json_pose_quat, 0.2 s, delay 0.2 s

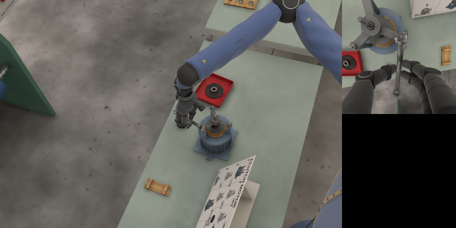R 810 -32 208, 0 0 -100, 6 100 0, 8, tips 0 -16 176, 15 15 178, -15 14 178. Base. Camera 239 701 1700, 37 -40 -84, -83 -54 -11
{"arm": {"position": [0.810, -0.032, 0.208], "rotation": [0.001, -0.029, -1.000, -0.001], "gripper": 0.008, "thumb": [0.000, -0.016, 0.176], "index": [0.015, 0.015, 0.178], "middle": [-0.015, 0.014, 0.178]}, "base": [0.000, 0.000, 0.000]}

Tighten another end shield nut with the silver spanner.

{"arm": {"position": [0.811, -0.035, 0.209], "rotation": [0.002, -0.046, -0.999, -0.001], "gripper": 0.000, "thumb": [0.000, -0.003, 0.170], "index": [0.015, 0.003, 0.173], "middle": [-0.015, 0.002, 0.173]}}
